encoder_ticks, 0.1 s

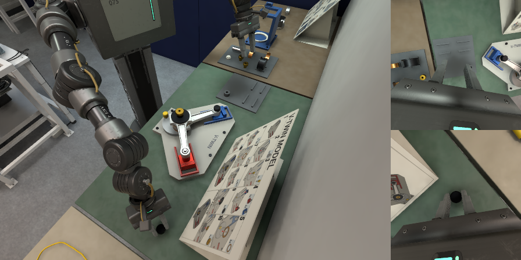R joints 89 9 -129 29 -44 18 -51, 805 -287 23, 42 -2 -91, -3 -100 0, 26. L joints 131 53 -120 140 -73 -6 -2, 453 336 198, 41 3 -91, 8 -100 1, 41. Torso joints 724. Base. Camera 984 -255 705, -51 31 -81, 55 84 -3
3059,2151,577,2382,1547,2257,1472,26,3541,2649,678,3641,1219,1981,2026,41,724,0,0,2048

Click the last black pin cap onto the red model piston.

3110,2208,674,2544,1485,2147,1460,0,3541,2649,678,3641,1219,1980,2027,41,724,0,0,2048
